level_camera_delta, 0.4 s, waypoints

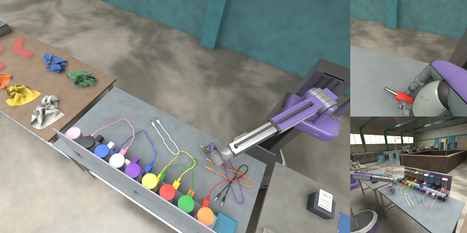R 293 1285 593, -42 87 24, 60 7 80, 0, tips 16 38 121, 16 63 122, 7 32 74, -8 29 67, -16 31 58. Base. Camera 1309, 5 83 56, 100 -6 0

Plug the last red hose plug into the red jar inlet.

R507420483501474499500t502513494i502486496m500500496r499500496l500500499 B500500500
